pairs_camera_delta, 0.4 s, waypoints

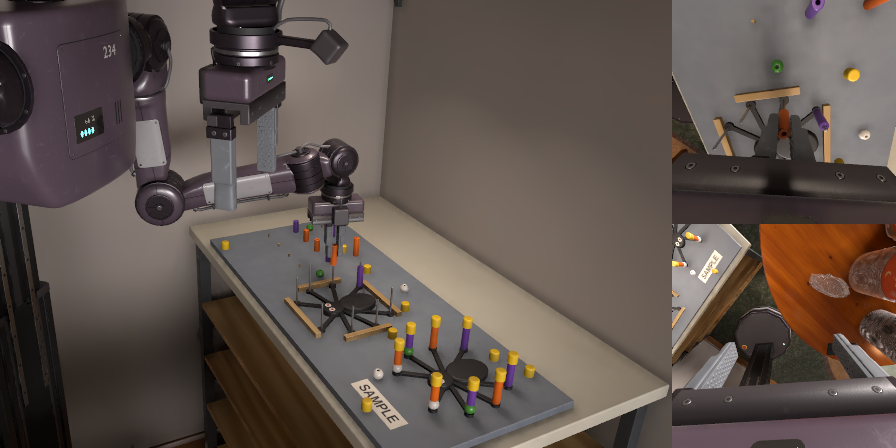R -93 -49 712, -4 91 40, -24 38 -89, 110. L -4 56 1451, -4 91 41, 96 -7 26, 12. Base. Camera 745, 4 -91 -40

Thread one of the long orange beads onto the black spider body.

R: position x=+0 y=+0 z=+0 | L: position x=-1 y=+41 z=+18 grip=-12 | base forward=+0 left=+0 turn_left=+0.0
